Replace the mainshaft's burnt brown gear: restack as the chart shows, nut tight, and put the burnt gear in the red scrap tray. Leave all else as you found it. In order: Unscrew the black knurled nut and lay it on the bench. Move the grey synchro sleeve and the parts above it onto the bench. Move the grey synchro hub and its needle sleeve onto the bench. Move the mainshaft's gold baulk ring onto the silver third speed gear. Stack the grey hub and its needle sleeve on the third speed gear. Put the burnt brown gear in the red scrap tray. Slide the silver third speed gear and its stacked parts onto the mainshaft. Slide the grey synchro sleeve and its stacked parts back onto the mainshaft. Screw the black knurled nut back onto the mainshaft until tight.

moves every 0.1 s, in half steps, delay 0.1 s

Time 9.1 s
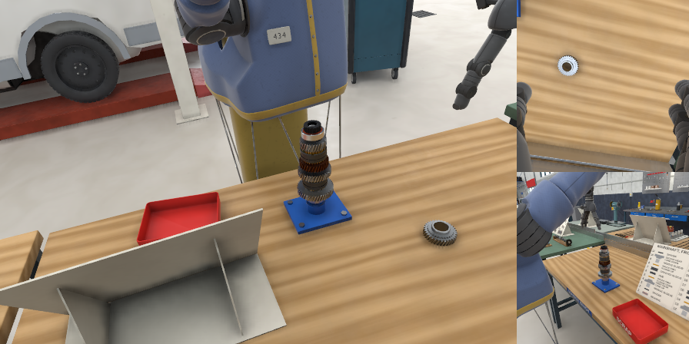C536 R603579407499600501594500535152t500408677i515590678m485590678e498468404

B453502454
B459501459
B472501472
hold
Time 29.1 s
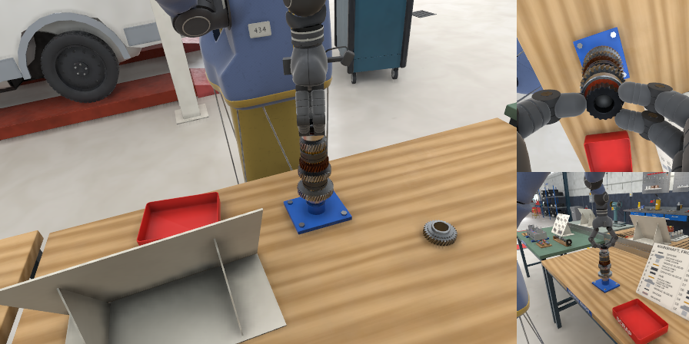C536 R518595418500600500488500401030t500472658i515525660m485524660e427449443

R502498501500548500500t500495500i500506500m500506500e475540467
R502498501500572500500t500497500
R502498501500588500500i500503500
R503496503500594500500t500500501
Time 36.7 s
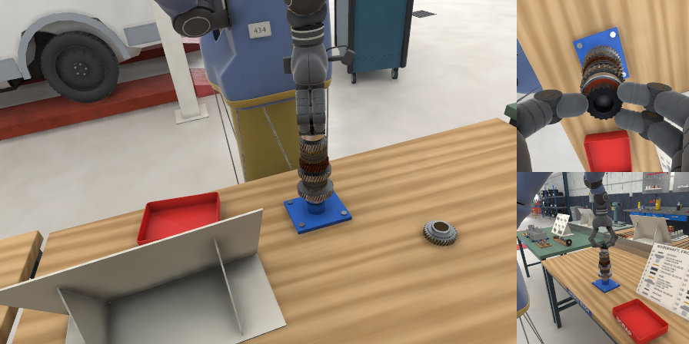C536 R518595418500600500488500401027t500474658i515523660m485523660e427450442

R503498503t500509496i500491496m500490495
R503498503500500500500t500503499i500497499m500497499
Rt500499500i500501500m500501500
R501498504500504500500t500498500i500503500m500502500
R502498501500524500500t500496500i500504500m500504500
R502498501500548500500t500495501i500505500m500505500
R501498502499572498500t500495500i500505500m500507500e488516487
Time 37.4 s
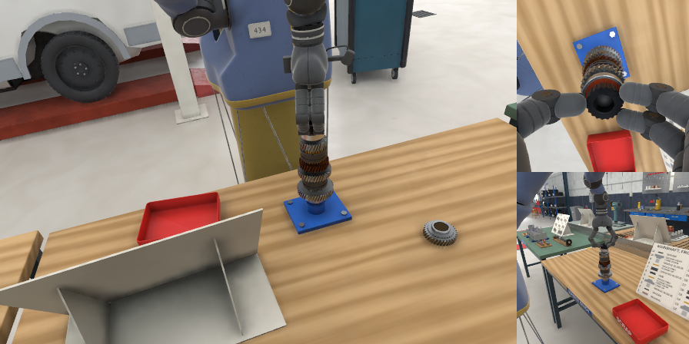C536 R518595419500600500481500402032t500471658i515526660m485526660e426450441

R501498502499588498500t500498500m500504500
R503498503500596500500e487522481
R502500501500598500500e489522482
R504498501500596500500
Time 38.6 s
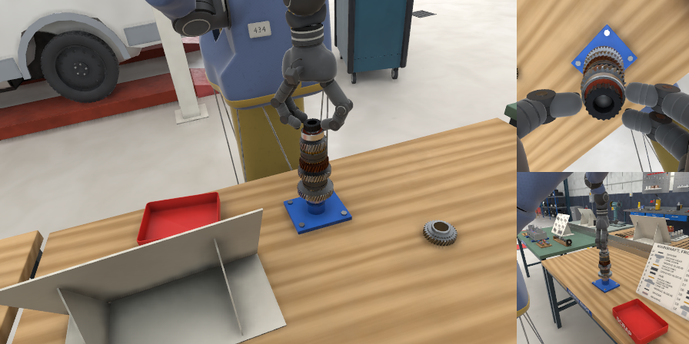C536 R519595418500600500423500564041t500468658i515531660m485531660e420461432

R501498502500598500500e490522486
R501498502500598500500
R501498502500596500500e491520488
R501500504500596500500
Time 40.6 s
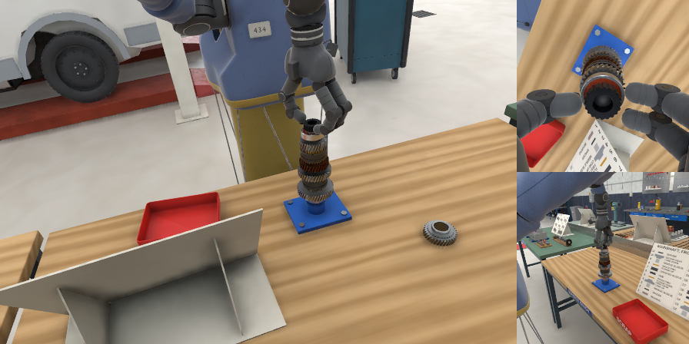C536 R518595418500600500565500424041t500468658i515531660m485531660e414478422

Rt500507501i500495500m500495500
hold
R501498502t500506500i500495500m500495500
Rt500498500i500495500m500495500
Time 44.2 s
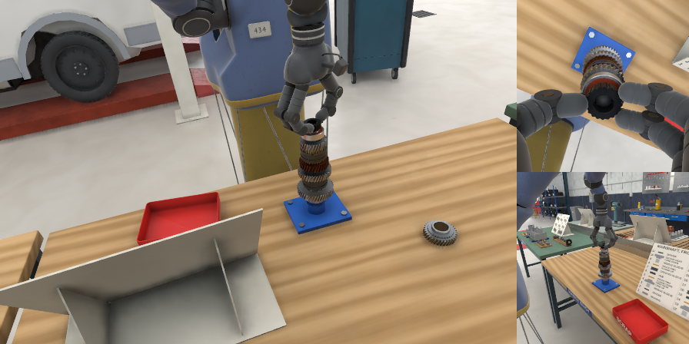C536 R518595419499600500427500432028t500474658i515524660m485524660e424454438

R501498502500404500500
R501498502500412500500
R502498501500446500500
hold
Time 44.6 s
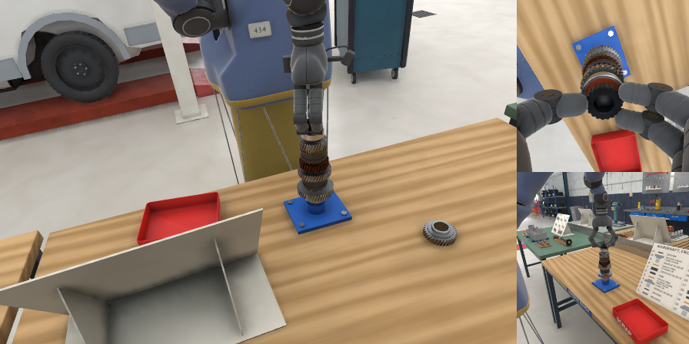C536 R518595419500600500485500401028t500474658i515524660m485524660e426450441

hold
Rt500513495
R502498501500500500500t500506498i500493498m500494498
Rt500499500i500500501m500500501e500498500
Rt500498500i500502500m500502500
R502498501500506500500t500497500i500503500m500503500
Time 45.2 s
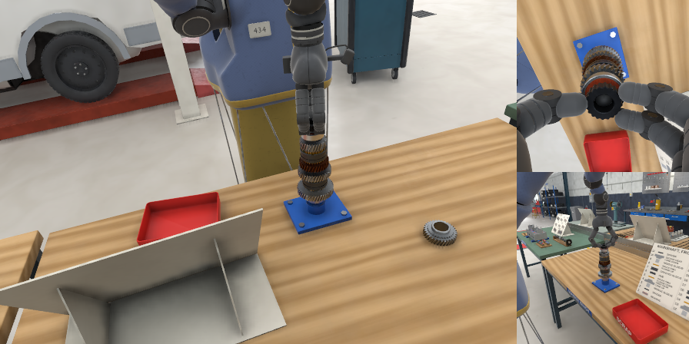C536 R518594418500600500488500401029t500473659i515524660m485524660e426450442

R503498503500524500500t500497500i500504499m500504499
R501498504500548500500t500496500i500505500m500506500
R501498502500572500500e488518487
R502498501500588500500m500503500
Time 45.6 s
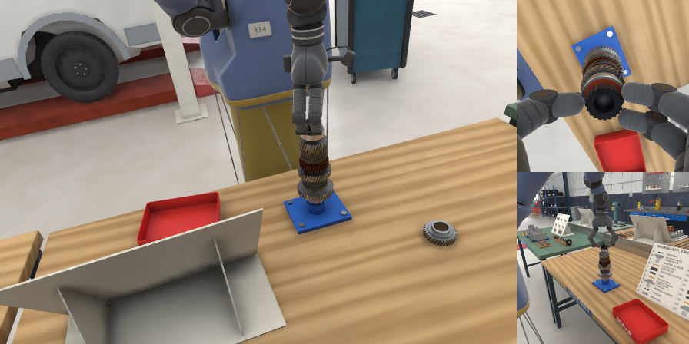C536 R518594419500600500470500405037t500469658i515528660m485528660e426451441

R503498503500596500500e487520483
R502498501500598500500
R502498501499596498500e488520485
R502498501500596500500
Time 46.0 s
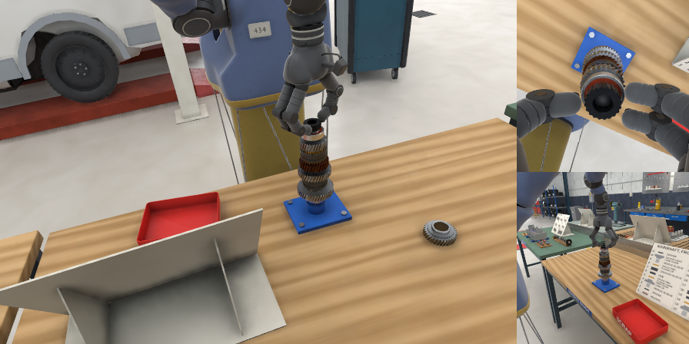C536 R518594418500600500416500445041t500467658i515531660m485531660e423455437

R503498503500596500500
R502498501500598500500e488522485
R501498502500596500500
R501498504500596500500e490518486
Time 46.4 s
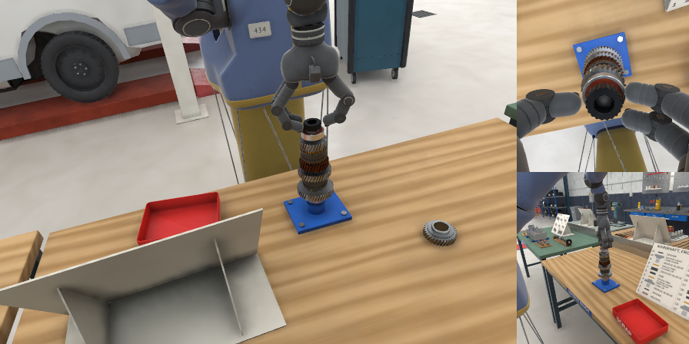C536 R518595418500600500401500515041t500467658i515531660m485531660e421459434

R501498504500596500500
R501498502500596500500e490520486
R501498502500598500500
R502498501500598500500e490520486
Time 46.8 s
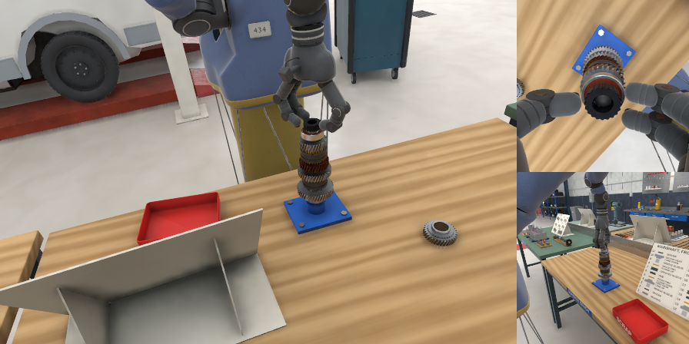C536 R518595418500600500436500577041t500467658i515531660m485531660e419462432

R501498502500598500500
R501498502500596500500e491518488
R501498502500596500500
R503496503500596500500e493520487
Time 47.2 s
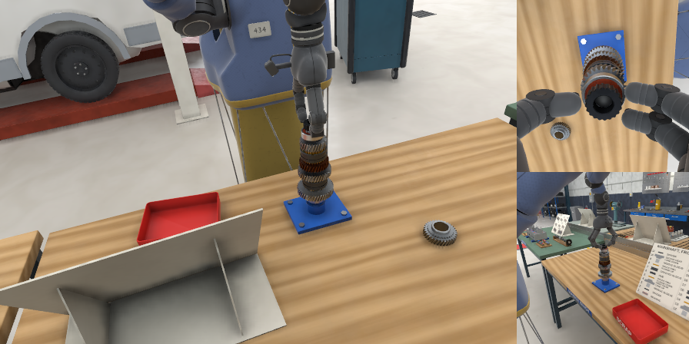C536 R518595418500600500503500600041t500467658i515531660m485531660e417466429

R503498503500598500500
R501498504500598500500e491518490
R501498504500596500500
R501498504500596500500e491518490
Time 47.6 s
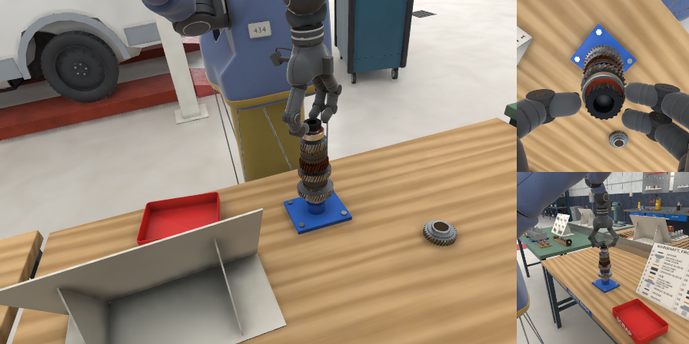C536 R518595418500600500575500566041t500467658i515531660m485531660e416471427

R501498502500596500500
R501498504500596500500e491518490
R501498504500596500500
R501498504500598500500e493518489
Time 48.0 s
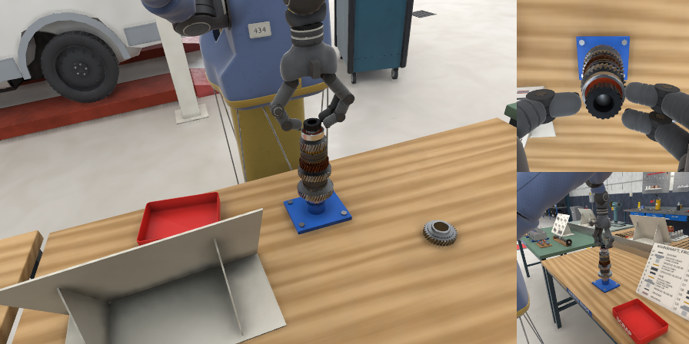C536 R518595418500600500600500508041t500467658i515531660m485531660e415473425

R503498503499598498500
R503498503499596498500e494516491
R501498504500584500500
R503496503500548500500
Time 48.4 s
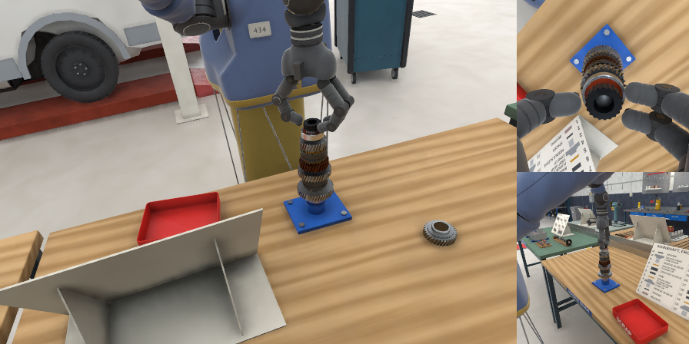C536 R518595418500600500575500434041t500467658i515531660m485531660e414477423

R503498503500516500500
hold
hold
R501498502500498500500t500507500i500495500m500495500
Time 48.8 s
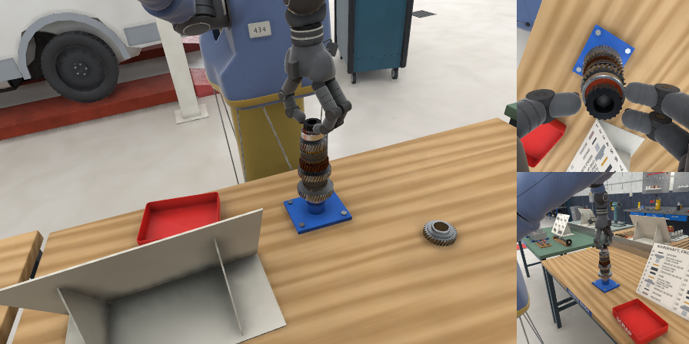C536 R518595419500600500565500424041t500467658i515531660m485531660e414477423

R501498502500496500500
R502498501500498500500i500495500m500495500
Rt500498500i500495500m500495500
Ri500495500m500495500
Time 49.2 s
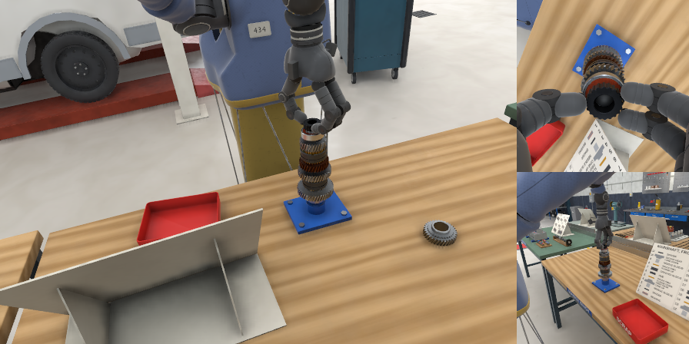C536 R518595418500600500566500425031t500472659i515526660m485527660e414477422

Ri500499500m500495500
Rt500501500i500499499m500499500
R499498504500494500500t500505498i500496498m500498498
R499496504498462501500t500508497i500493497m500495497
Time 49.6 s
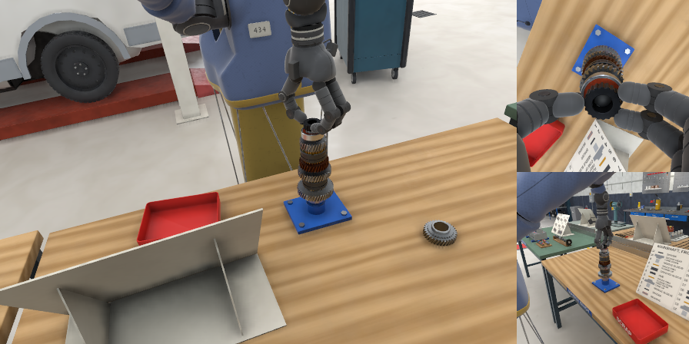C536 R518595418500600500566500425031t500470659i515524661m485523660e414477422

R501496502498424501500m500494497e502488508
R501496502501406502500t500507497i500492496m500493497
R501496502501402502500t500508497i500491496m500492497e502488508
R501496502500402500500t500509496i500490496m500491496
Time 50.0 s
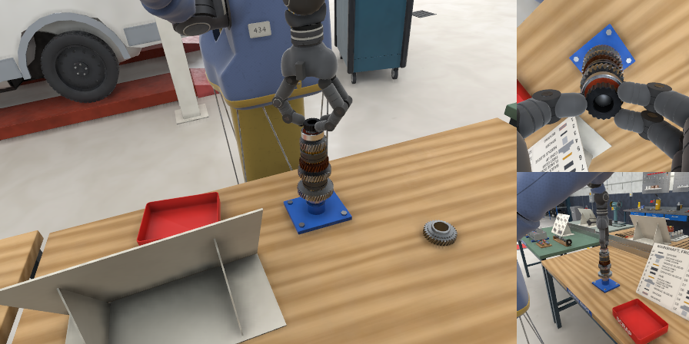C536 R518595418500600500593500462028t500473658i515524660m485523660e415475424

R501496502498402501500e501486510
R501496502498402501500
R501496502499402502500e504484509
R501498502501402502500
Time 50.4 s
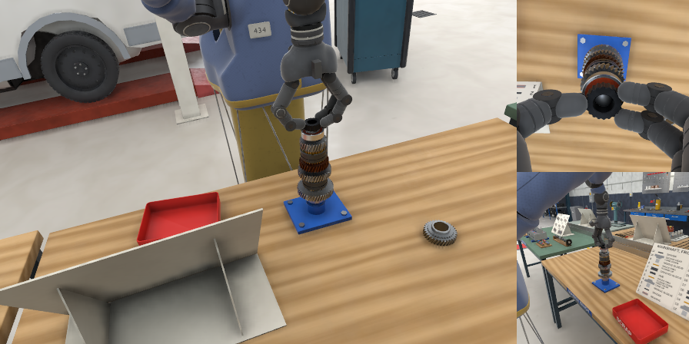C536 R518595418500600500594500533027t500473658i515524660m485523660e415472426

R501498502501402502500e504484509
R501496502500402500500
R501498502498402501500e504484509
R501498502498402501500
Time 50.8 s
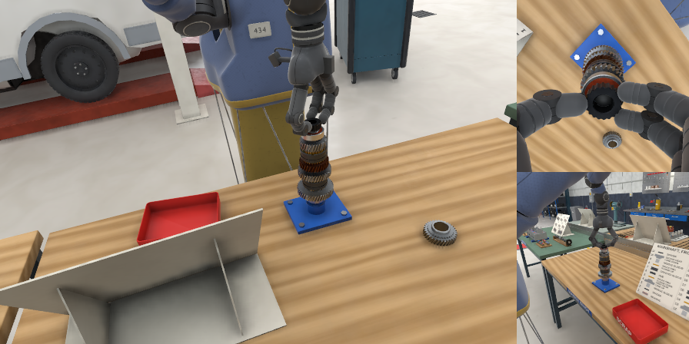C536 R518594418500600500548500588027t500473658i515523660m485523660e416469428

R501498502498404501500e507484511
R501498502498404501500
R501498502498402501500e507484511
R500498500501402502500
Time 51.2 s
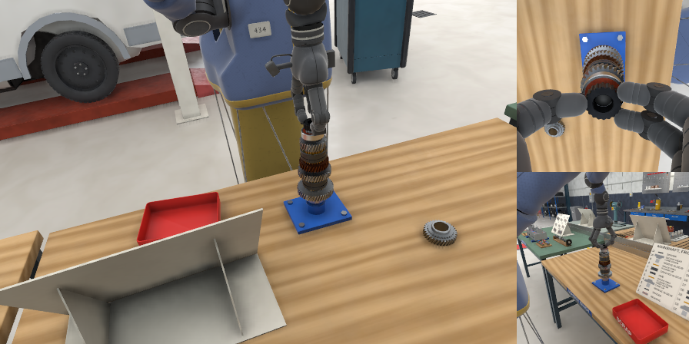C536 R518594418500600500478500598027t500473658i515523660m485523660e418465430

R502496501498404501500
R502496501498404501500e505486511
R501498502500402500500
R502498501500402500500e507482513
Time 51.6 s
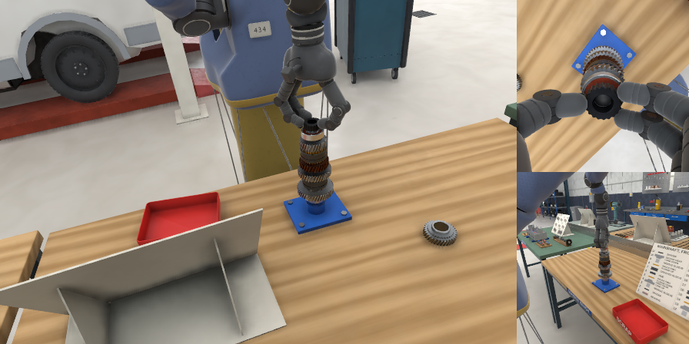C536 R518594418500600500419500558027t500473658i515523660m485523660e420461433

R502496501498404501500
R502494501498404501500
R501494502500402500500e504484514
R501492502500402500500
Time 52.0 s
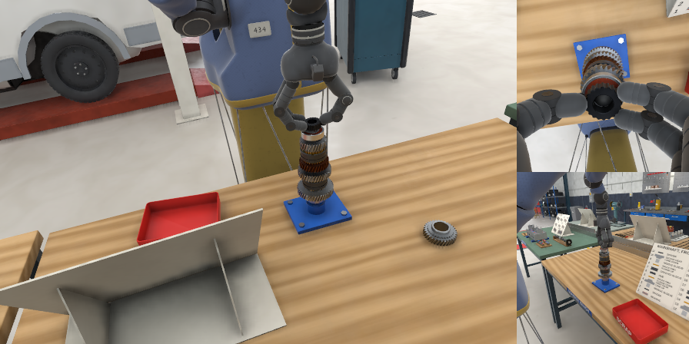C536 R518594418500600500401500489027t500473658i515523660m485523660e422457435

R503492503500404500500
R503494503500428500500e505488511
R501496502500468500500
hold
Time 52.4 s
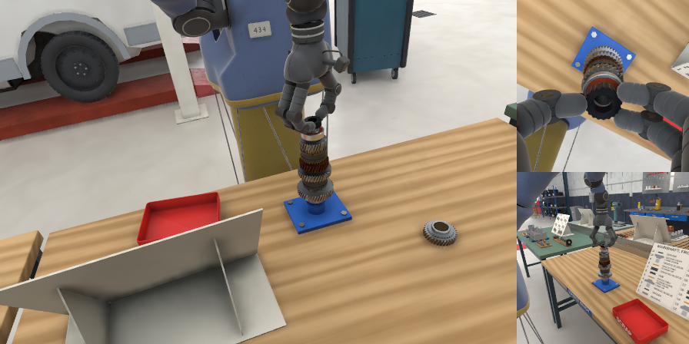C536 R518594418500600500428500431027t500473658i515523660m485523660e423453439

R503498503500500500500
R503498503
hold
R501486502
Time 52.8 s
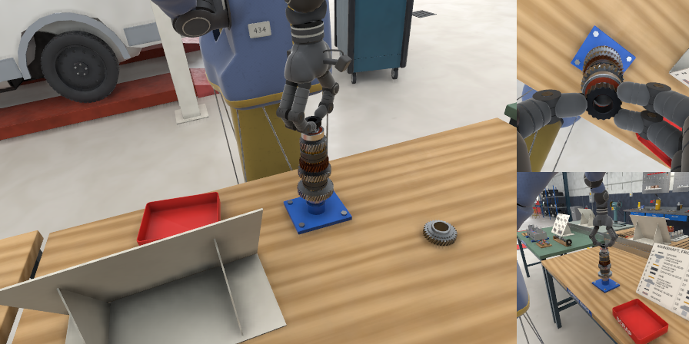C536 R518593418500600500430500428027t500473658i515523660m485523660e424453439

R501470502
R514450507498506501500
R536434511498514501500t500510496i500489495m500490496
R569438517500528500500e545478513
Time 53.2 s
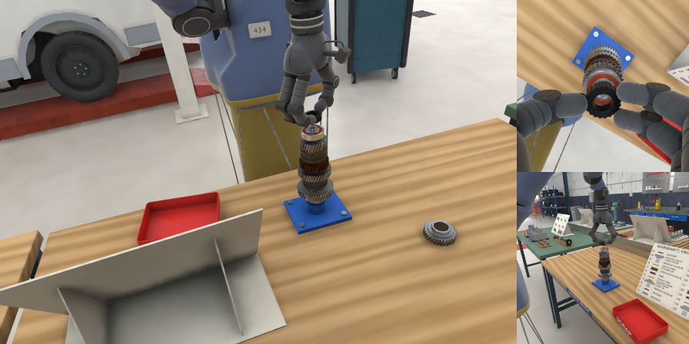C536 R519588419500600500429500429027t500473658i515523660m485522660e423450442

R599462524502540499500e577492495
R616500526500554500500e598514472
R616534526500564500500e604536455
R599568524500570500500e595558442
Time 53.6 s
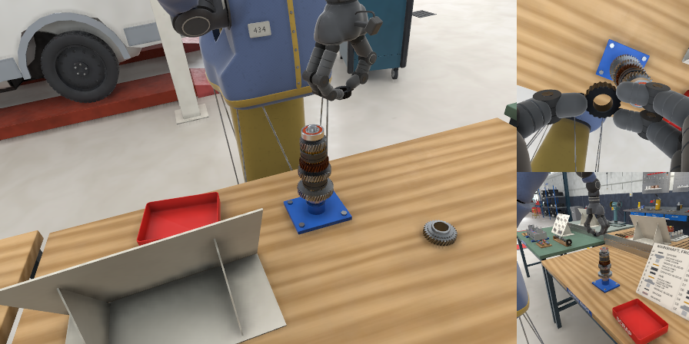C536 R538580423500600500412500453026t500473658i515522660m485522660e438448442

R575598520499572498500e580576434
R551618514499572498500e562588430
R534626510499568498500e552596431
R525630508499564498500e545600435
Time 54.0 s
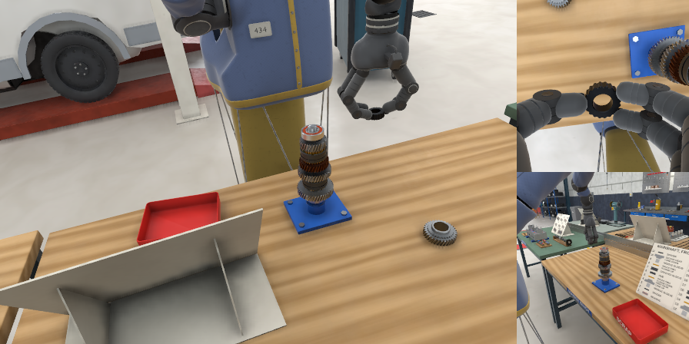C536 R556603427499600500401499510026t500473658i515522660m485522660e461467426

R518630506499562496500e538604439
R512632505497560497500e533606442
R505632503498558499500e530610447
R501626502499554498500e521606455
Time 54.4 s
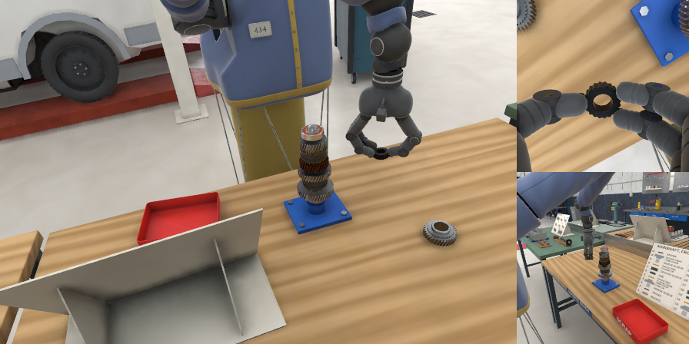C536 R560628428500600500412499548026t500473658i515522660m485522660e468483417

R501610502499546498500
R499582502498534499500
R497552503498518501500
R499530502498508501500
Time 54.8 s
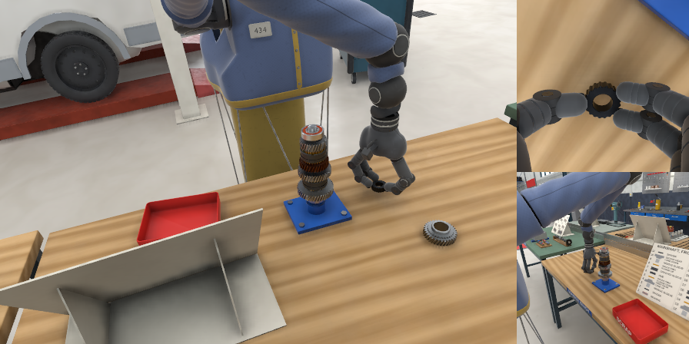C536 R560652428500600501434499575026t500473658i515522660m485522660e473503409

R501520502
R501512502
R501506502
hold
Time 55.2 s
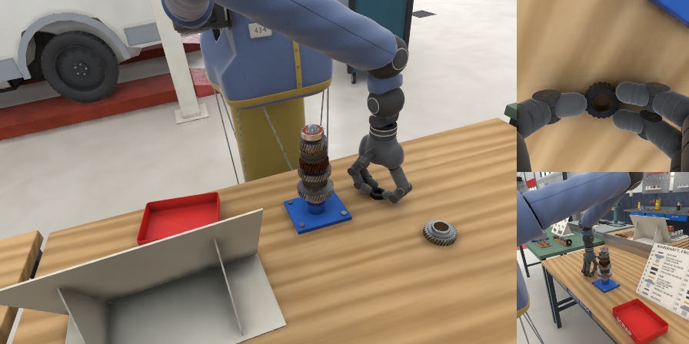C536 R559656428500600500437500577027t500472658i515522660m485521659e474507408

Rt500511496m500492498
Ri500491496
R500504500t500505498i500495498m500496499
R500500500499498498500t500500499i500500501m500499500
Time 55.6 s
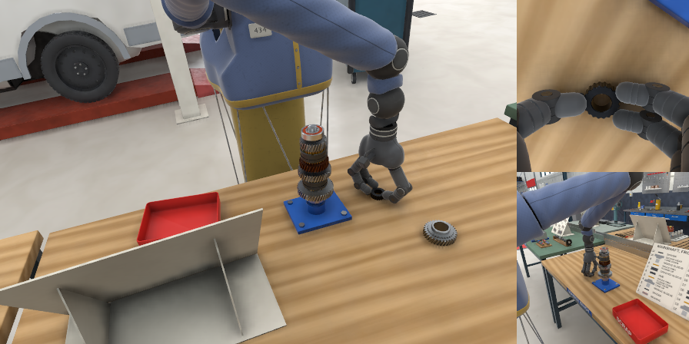C536 R559656428499600500437499577027t500472658i515522660m485521659e474507408

R501498502t500498500i500502500m500502500
R501498502498502501500t500497500i500503500m500503500
Rt500496500i500504500m500505500
R501498502500500500500t500492501i500510500m500510500
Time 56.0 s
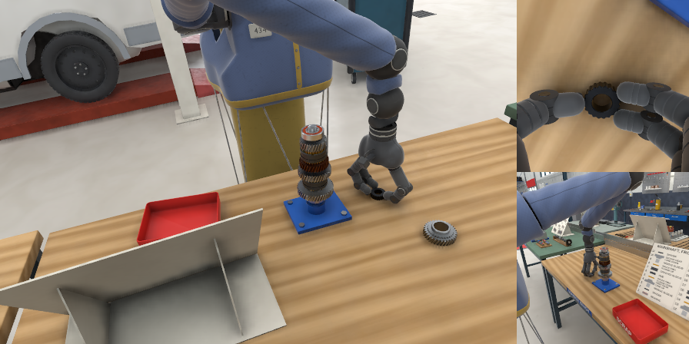C536 R559656428500600500437500577030t500470658i515523660m485523659e473507408

R501496502500498500500t500495500
R501492502t500498500m500507501
R502482501
R502470501
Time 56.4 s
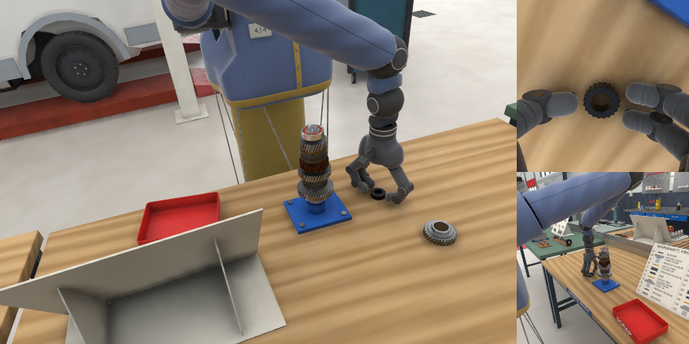C536 R559656428500600500436500577046t500464659i515532660m485532659e473507408

R501456502e490468509
R501442504
R501442504
R501458502
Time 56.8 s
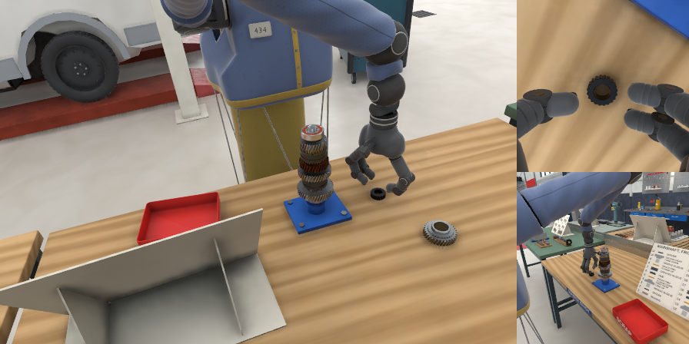C536 R559647428500600500436500577046t500465659i515533660m485533660e471500410

R502476501
R502490501
hold
hold
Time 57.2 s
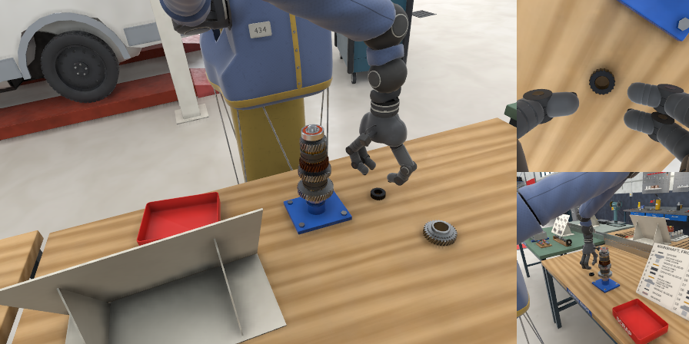C536 R560641428500600500436500577046t500465659i515533660m485533660e470496411

hold
Rt500498503i500503503m500503503
Rt500489511i500516513m500516513
Rt500464520i500537519m500537519
Rt500454516i500546515m500546515
Rt500458506i500539505m500539505
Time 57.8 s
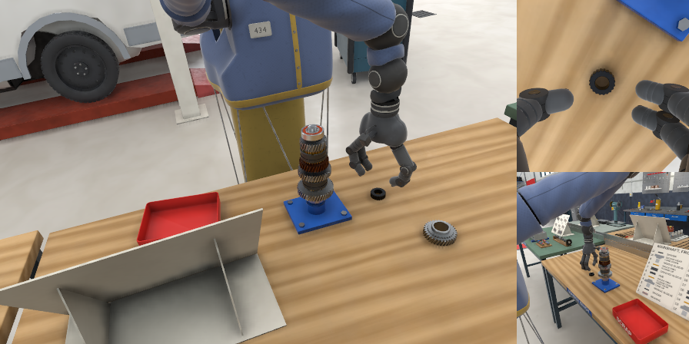C536 R560641428500600500436500577077t500451671i515551673m485551673e470496411

hold
Rt500490497i500509498m500509498
hold
Rt500500499i500499500m500500499
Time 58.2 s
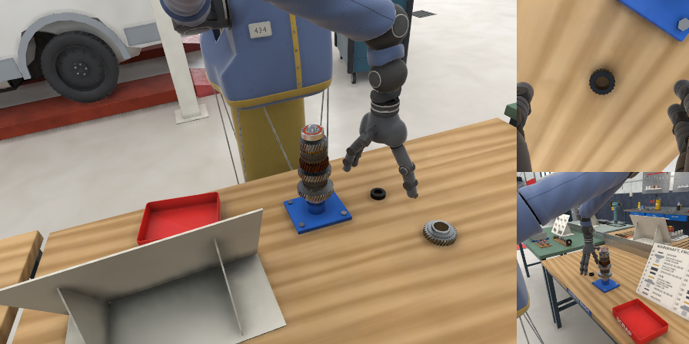C536 R560641428500600500436500577152t500409677i515589678m485590678e470496411

R501494502500502500500t500509500i500490500m500491500
R501490502500504500500t500513500i500488500m500488500
R501480502500506500500t500512500i500489500m500488500
R501466502500510500500t500509500i500489500m500489500
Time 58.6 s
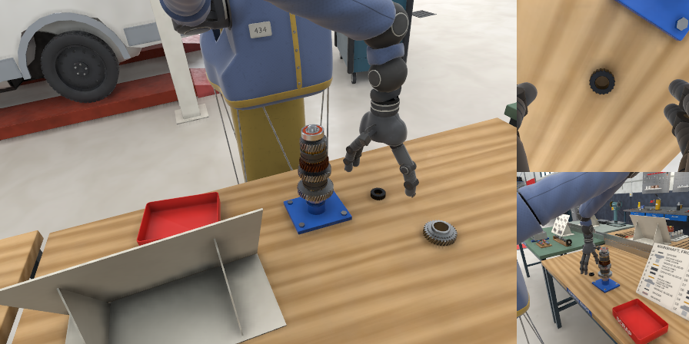C536 R559640428500600500437500578142t500417677i515581678m485582678e469496411

R503452503500516500500t500506500i500489500m500489500e486474508
R503440503500522500500t500505500i500489500m500489500e485466512
R501430502500524500500t500506500i500489500m500489500
R501424502500526500500t500507500i500489500m500489500
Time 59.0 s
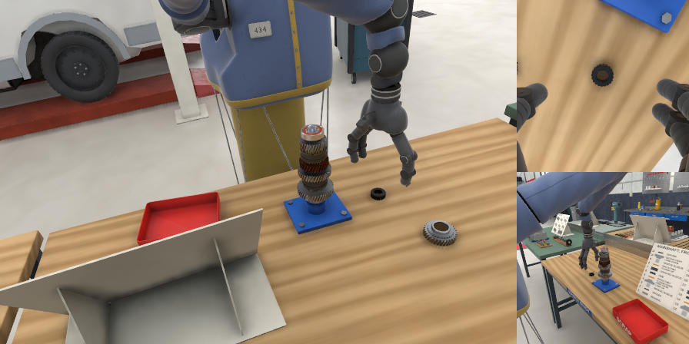C536 R560631428500600500447500585118t500427677i515568678m485568678e466490413

R501422502500528500500t500508500i500489500m500489500
R499420502501530502500t500508500i500489500m500488500
R496420501501530502500t500508500i500488500m500488500e478460520
R496420501500530500500t500509500i500490500m500490500e476460521
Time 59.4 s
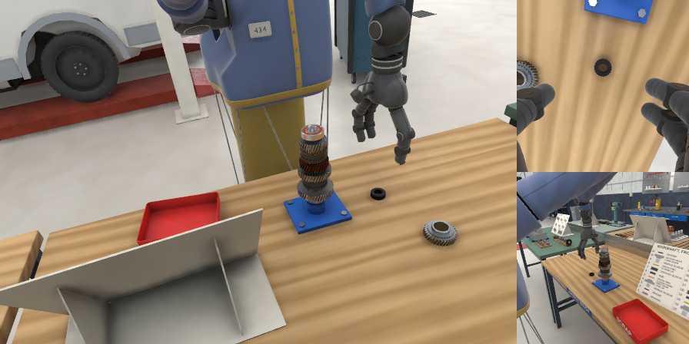C536 R559615428500600500466500594097t500436677i515555678m485555678e460482416

R490422501500532500500t500509500i500495500m500495500e472466518
R485422500501532502500t500509500i500497500m500497500e467468517
R479426497501534502500t500509500m500498500e463472516
R474426494500536500500t500501500i500497500m500497500e457472517
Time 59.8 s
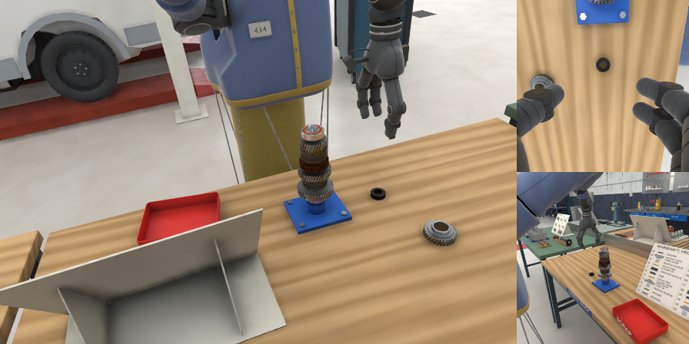C536 R556596427500600499492501600076t500448677i515546678m485546678e452472422

R463434493500538500500t500506499i500493499m500492499e448476515
R453440494502538501500t500502500i500498500m500498500e444480515
R444454490502538501500t500510499i500495499m500495499
R434466486501536502500t500502500i500503500m500504500
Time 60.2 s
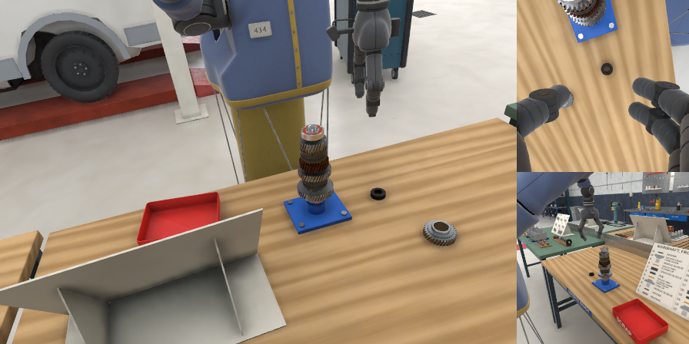C536 R548584425501600500517500599066t500452677i515541678m485541678e442468425

R428482486501532502500e430486518
R428492486500530500500e433474530
R431496489501528502500e436484523
R435498488501526502500t500499500e437504510
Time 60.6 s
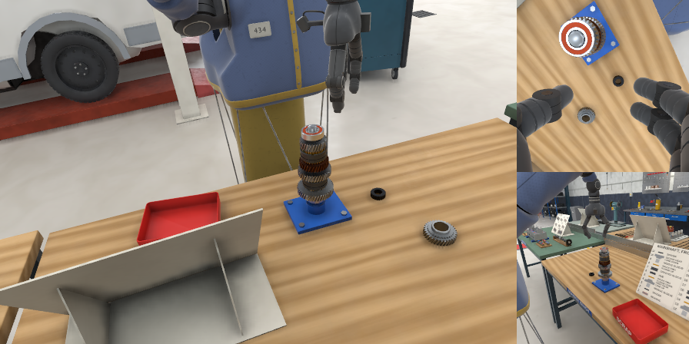C536 R533579422501600500541500591066t500455676i515543678m485544678e427464429

R443502488501522502500e443512504
R454504491500518500500
R470506497498514501500
R484506500499510502500
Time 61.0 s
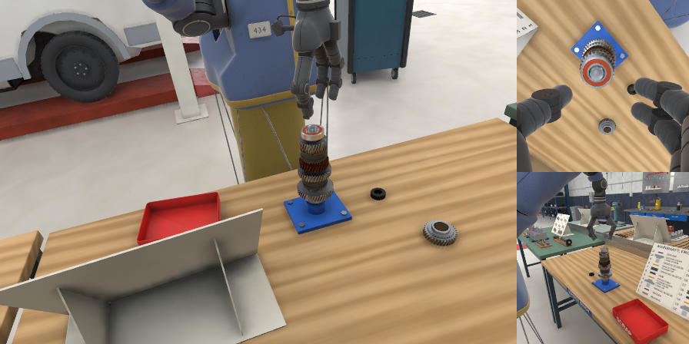C536 R521580419501600500556499583067t500454676i515544678m485544678e415465431

R494504502501506502500
hold
hold
hold
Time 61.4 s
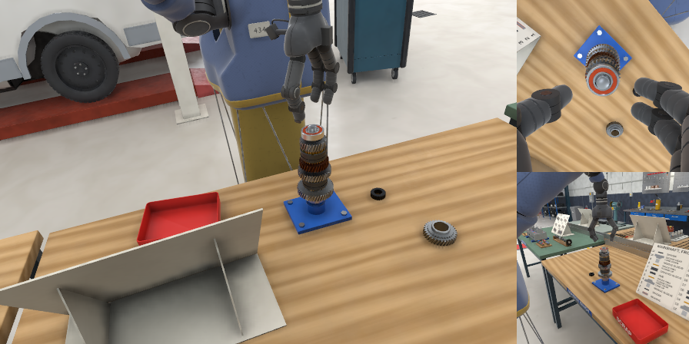C536 R518581418500600500560500580067t500454676i515544678m485544678e413467430

R502508501
R502524501
R502546501
R502564501e508532475
